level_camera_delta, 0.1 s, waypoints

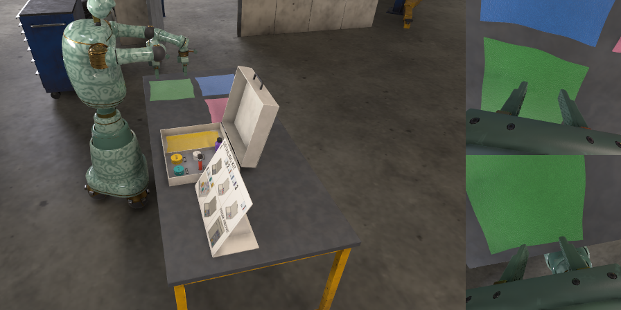R -499 1029 2197, 0 100 0, 26 0 -97, 54. L -315 1025 2245, 0 100 0, 25 0 -97, 54. Base. Camera 1160, 1 61 79, 100 -1 0

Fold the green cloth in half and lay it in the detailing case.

R501501499500500500500 L501500500500500500500 B500515500
